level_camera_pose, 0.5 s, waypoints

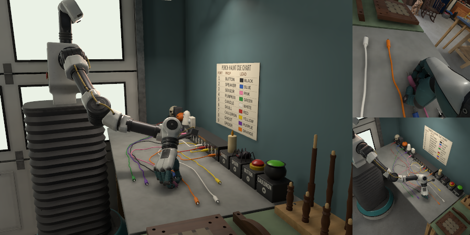R -11 424 887, 22 97 -10, -42 0 -91, 12, tips 18 26 106, 18 64 107, 7 43 75, -10 40 66, -22 39 59. Base. Camera 419, 0 19 98, 100 2 0
R497606472522597490458500409012t500500500i500500500m500500500r500500500l500500500 B500500500

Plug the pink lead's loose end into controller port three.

R497607472522597490458500409010t499498500i501492501m500500499l500500499
